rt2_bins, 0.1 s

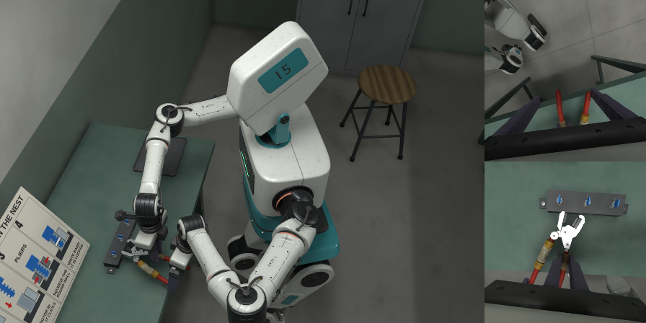R 445 109 38, 1 -1 -100, -46 -89 1, 17. L 376 172 32, 16 -10 -98, 54 84 0, 128. Base. Camera 372 963 1403, -14 -65 -75, -98 20 2

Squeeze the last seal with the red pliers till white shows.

0 131 121 127 128 128 128 255 130 121 128 128 128 128 0 128 128 128
